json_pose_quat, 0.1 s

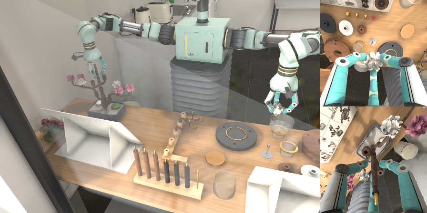R 433 -475 1024, -2 -1 -100, -97 -24 2, 31, tips 0 -23 146, 20 12 146, -20 12 146. L 477 433 1021, 0 0 -100, 65 -76 0, 34, tips 0 25 146, 23 -13 146, -21 -12 146. Base. Camera 1324 362 1577, -73 -38 -57, -41 91 -8
{"right": {"position": [0.433, -0.475, 1.024], "rotation": [0.012, 0.787, -0.617, -0.004], "gripper": 0.031, "thumb": [0.000, -0.023, 0.146], "index": [0.020, 0.012, 0.146], "middle": [-0.020, 0.012, 0.146]}, "left": {"position": [0.477, 0.433, 1.021], "rotation": [0.000, 0.937, 0.349, 0.000], "gripper": 0.034, "thumb": [0.000, 0.025, 0.146], "index": [0.023, -0.013, 0.146], "middle": [-0.021, -0.012, 0.146]}, "base": [0.000, 0.000, 0.000]}

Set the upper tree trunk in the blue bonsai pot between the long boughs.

{"right": {"position": [0.433, -0.474, 1.024], "gripper": 0.033, "index": [0.021, 0.012, 0.147], "middle": [-0.021, 0.012, 0.146]}, "left": {"position": [0.478, 0.433, 1.021], "rotation": [0.001, 0.937, 0.349, 0.000], "gripper": 0.019, "thumb": [0.001, 0.012, 0.141], "index": [0.007, 0.000, 0.137], "middle": [-0.011, -0.006, 0.142]}, "base": [0.000, 0.000, 0.001]}
